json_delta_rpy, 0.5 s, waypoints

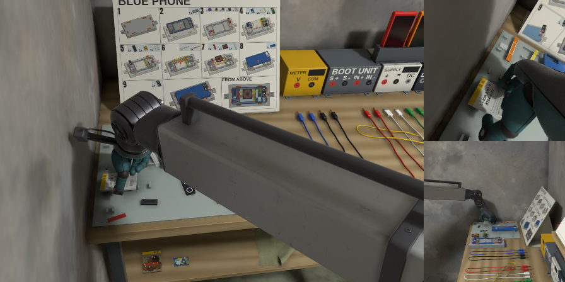R 774 -415 16, 12 28 -95, 36 -91 -22, 31, tips 15 13 109, 15 82 110, 6 36 87, -9 31 78, -19 32 71. Base. Camera 487 56 588, 15 -74 -65, -97 -25 6

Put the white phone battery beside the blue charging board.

{"arm": {"position": {"x": 0.1, "y": 0.1, "z": -4.6}, "rotation": {"roll": 0.1, "pitch": 0.1, "yaw": 0.0}, "grip": 0.25, "thumb": {"thumb_x": 1.0, "thumb_y": 6.0, "thumb_z": -3.0}, "index": {"index_x": 0.8, "index_y": -2.2, "index_z": -3.1}, "middle": {"middle_x": -0.3, "middle_y": 0.1, "middle_z": -0.5}, "ring": {"ring_x": -0.1, "ring_y": -0.2, "ring_z": -0.4}, "little": {"little_x": 0.5, "little_y": -0.2, "little_z": -0.1}}, "base": {"forward": 0.1, "left": 0.1, "turn_left": 0.0}}
